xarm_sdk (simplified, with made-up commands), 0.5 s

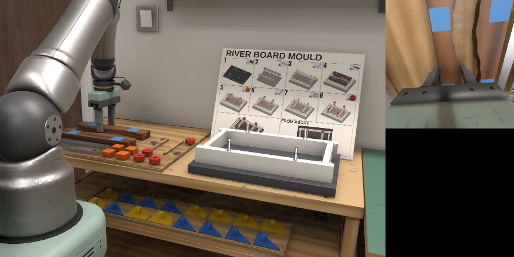R 626 239 32, 0 0 -100, -100 3 0, 53. Base. Camera -430 -472 375, 90 35 -27, 36 -93 2
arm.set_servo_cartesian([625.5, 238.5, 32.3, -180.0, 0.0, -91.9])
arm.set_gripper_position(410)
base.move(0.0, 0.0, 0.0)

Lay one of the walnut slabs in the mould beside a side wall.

arm.set_servo_cartesian([621.0, 169.8, 86.2, -180.0, 0.0, -91.9])
arm.set_gripper_position(332)
base.move(0.0, -0.2, 0.0)
